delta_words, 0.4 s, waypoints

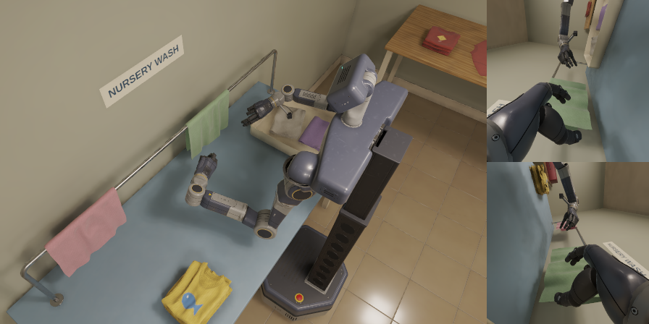R 53 1237 1220, -77 63 4, -36 -39 -85, 68, tips 15 5 124, 24 88 126, 6 89 125, -10 41 66, -21 39 59. L -139 1235 938, -33 63 70, -64 39 -66, 68, tips 15 -5 124, 24 -88 125, 7 -88 125, -10 -40 66, -21 -39 60. Base. Camera 2218, 2 79 61, 100 -3 0

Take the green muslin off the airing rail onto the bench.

R left 77 down 66 away 31 tipaway 3 ccw 9 tipleft 3 open 1t500500500i500500500m500500500r500500500l500500500 L left 44 down 58 away 91 tipaway 4 cw 12 tipleft 7 close 5t500498500i500502500m500502500r499500500l500500501 B500500500
